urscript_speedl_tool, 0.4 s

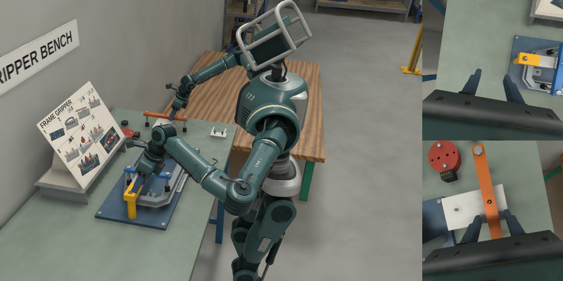R -153 993 1890, -38 92 8, 20 0 98, 51. L -196 830 1084, -40 92 -2, 25 13 96, 49. Base. Camera 1086, 2 51 86, 100 -5 0

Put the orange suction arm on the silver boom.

speedl(in_tool([0.000, -0.001, 0.001, 0.00, 0.00, 0.00]), a=5) # right
rq_move(240) # right
speedl(in_tool([0.000, 0.000, 0.000, 0.00, 0.00, 0.00]), a=5) # left
rq_move(141) # left
set_base([0.000, 0.000, 0.000])
